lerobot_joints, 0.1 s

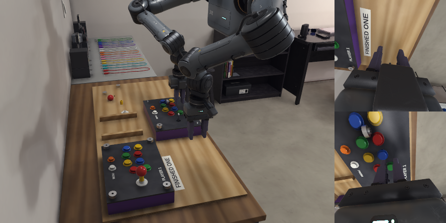R joints 74 12 -117 120 -71 -28 108, 233 -49 114, 0 0 -100, -100 2 0, 18. L joints 84 66 -123 132 -61 -26 60, 268 298 142, 0 0 -100, -100 0 0, 40. Torso joints 709. Base. Camera 597 1168 720, -22 -86 -46, -97 25 0
{"right_j1.pos": 74.2, "right_j2.pos": 12.3, "right_j3.pos": -116.5, "right_j4.pos": 120.3, "right_j5.pos": -71.4, "right_j6.pos": -28.2, "right_j7.pos": 108.0, "right_grip.pos": 19, "left_j1.pos": 84.0, "left_j2.pos": 66.0, "left_j3.pos": -122.7, "left_j4.pos": 131.6, "left_j5.pos": -61.3, "left_j6.pos": -26.3, "left_j7.pos": 59.8, "left_grip.pos": 43, "t1.pos": 708.6, "forward.pos": 0.0, "left.pos": 0.0, "turn_left.pos": 0.0}

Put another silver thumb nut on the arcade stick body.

{"right_j1.pos": 75.8, "right_j2.pos": 14.1, "right_j3.pos": -117.2, "right_j4.pos": 119.6, "right_j5.pos": -68.3, "right_j6.pos": -24.1, "right_j7.pos": 98.7, "right_grip.pos": 35, "left_j1.pos": 84.0, "left_j2.pos": 65.9, "left_j3.pos": -122.6, "left_j4.pos": 131.6, "left_j5.pos": -61.3, "left_j6.pos": -26.3, "left_j7.pos": 59.9, "left_grip.pos": 43, "t1.pos": 708.4, "forward.pos": 0.0, "left.pos": 0.1, "turn_left.pos": 0.0}
